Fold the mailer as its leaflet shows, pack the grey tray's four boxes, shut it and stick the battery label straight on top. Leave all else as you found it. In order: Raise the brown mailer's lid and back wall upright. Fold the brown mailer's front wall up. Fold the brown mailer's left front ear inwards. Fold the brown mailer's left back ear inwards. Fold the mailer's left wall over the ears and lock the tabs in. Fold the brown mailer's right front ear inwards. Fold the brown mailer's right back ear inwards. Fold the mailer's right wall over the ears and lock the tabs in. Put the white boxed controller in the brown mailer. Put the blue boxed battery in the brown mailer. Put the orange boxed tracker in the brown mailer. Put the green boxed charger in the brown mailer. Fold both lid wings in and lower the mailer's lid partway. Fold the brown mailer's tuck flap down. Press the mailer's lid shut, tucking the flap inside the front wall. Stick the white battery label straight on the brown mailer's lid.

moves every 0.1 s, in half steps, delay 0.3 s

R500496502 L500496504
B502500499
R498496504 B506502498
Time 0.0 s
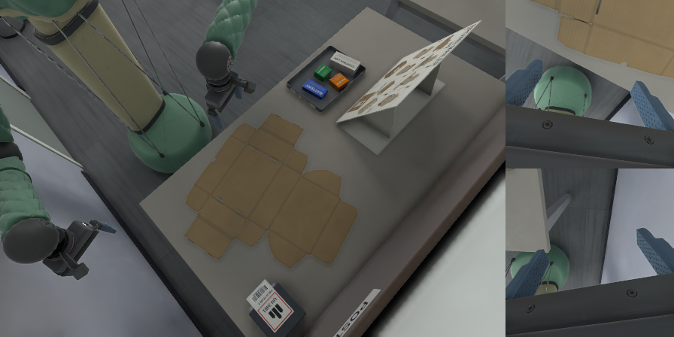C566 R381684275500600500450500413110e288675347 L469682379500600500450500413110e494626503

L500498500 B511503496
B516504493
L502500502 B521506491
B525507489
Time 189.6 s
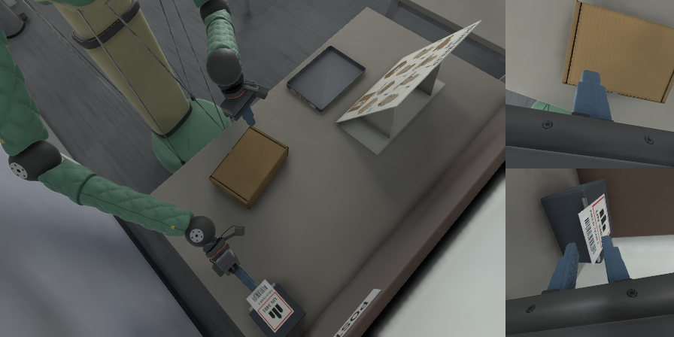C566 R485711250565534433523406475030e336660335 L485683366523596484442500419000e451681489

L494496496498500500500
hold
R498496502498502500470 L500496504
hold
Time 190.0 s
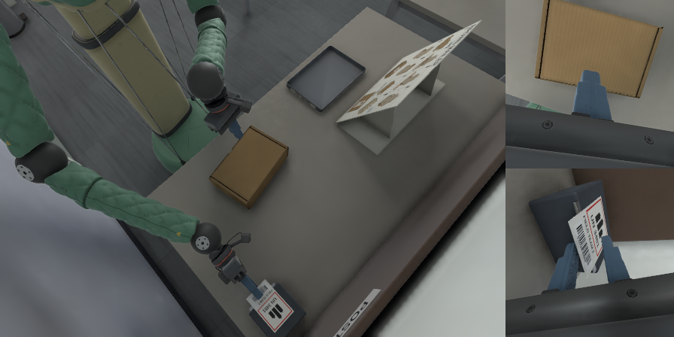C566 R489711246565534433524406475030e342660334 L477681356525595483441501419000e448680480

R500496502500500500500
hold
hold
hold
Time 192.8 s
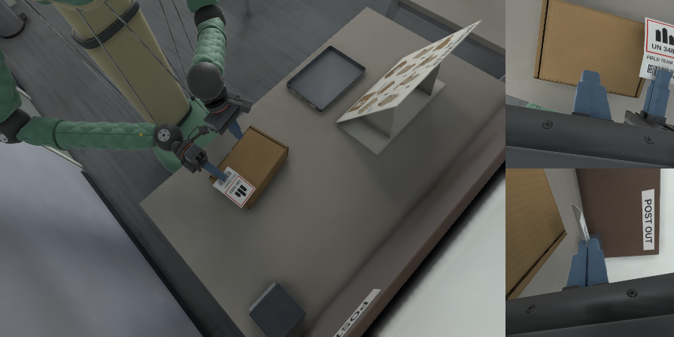C566 R465694330579521442517402488000e297668370 L478682355524595482441500419000e448680480

R515524544500498498500 L523552447512500516500
R504534520 L521550446512500516500
R496536510 L517542458510500512500
R494532508 L511528474506500508500
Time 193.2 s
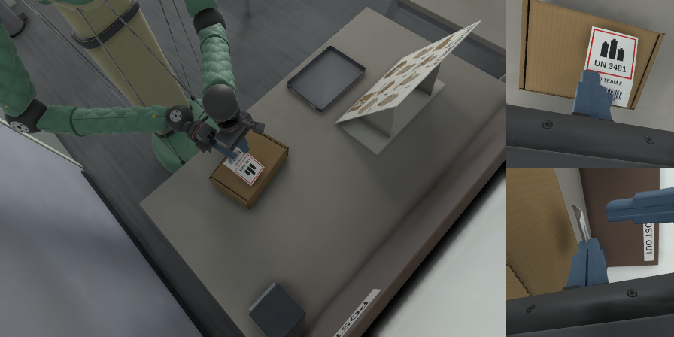C566 R472696346579521443517402488000e303674382 L482691346515598489441500419000e449677471

R492530508 L506510490
R492524508e502502502 L502500500
R496514506
hold
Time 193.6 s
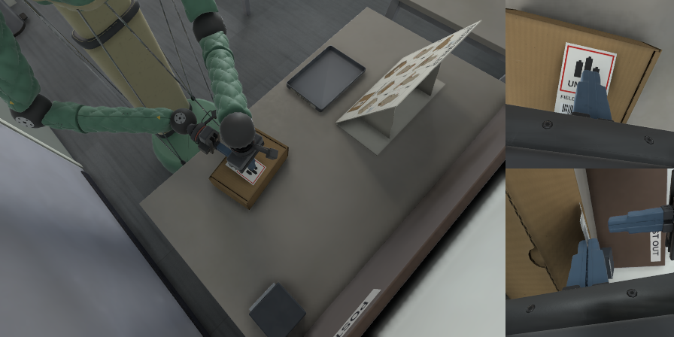C566 R472705348580521443517402488000e303676388 L485700338506600496441500419000e450672460

R500498502
hold
L498500502500500502500
L498516504502500504500
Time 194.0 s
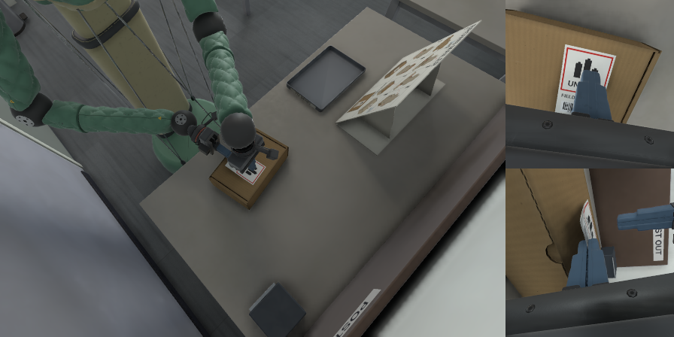C566 R471708349580520443516402488000e303676389 L485700338506600496441500419000e450672459

L500536504506500508500e510494490
L500544504506500508500e526490493
L500540502504500506500e536488497
L500530502502500504500e526492497
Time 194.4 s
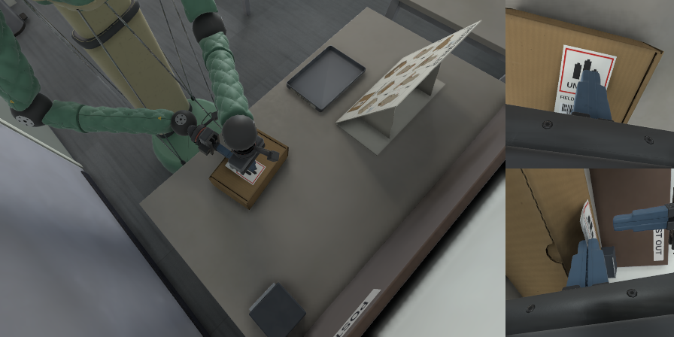C566 R471708349580521443517402488000e303676390 L485703338504600497441500419000e450672459

L500520502
L500510504
R498496502500500500515
R498492502
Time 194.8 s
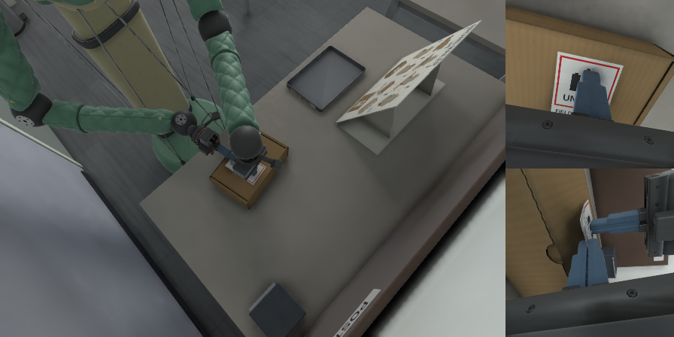C566 R471708349580521443517402488000e303676390 L485711337500600500441500419000e455671459

R498488502
hold
R496494504
R484492514
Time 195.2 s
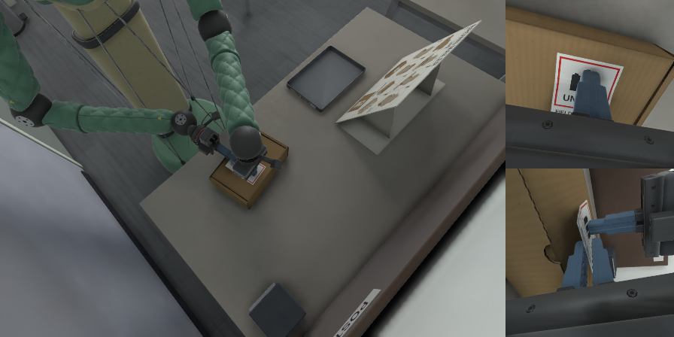C566 R471707348580521443517402488015e303676389 L485712338500600500441500419000e455671460

R465488523500500500525
R439478523
R420464512 L500500502
R408456498 L500488502
